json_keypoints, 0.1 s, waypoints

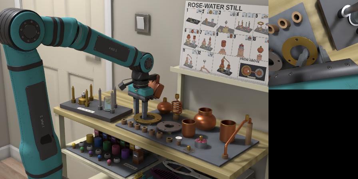R 500 57 23, 0 0 -100, -2 100 0, 40. Camera -443 -1133 598, 58 76 -29, 80 -61 0
{"arm": {"points": [499.4, 57.2, 142.7, 500.3, 27.4, 22.8, 498.9, 86.8, 22.7]}}

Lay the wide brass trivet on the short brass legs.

{"arm": {"points": [499.7, 57.4, 151.2, 500.3, 39.6, 31.2, 499.5, 75.1, 31.1]}}
